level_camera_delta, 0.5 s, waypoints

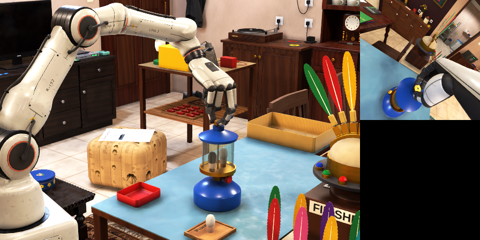R 119 480 1603, 0 100 0, 73 0 -68, 16, tips 21 46 177, 34 85 178, 9 83 178, -14 58 81, -31 59 73. Camera 1549, 0 29 96, 100 0 0

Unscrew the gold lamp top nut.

R501500499500416501485t501523493i498489497m499491496r499502499l500500499
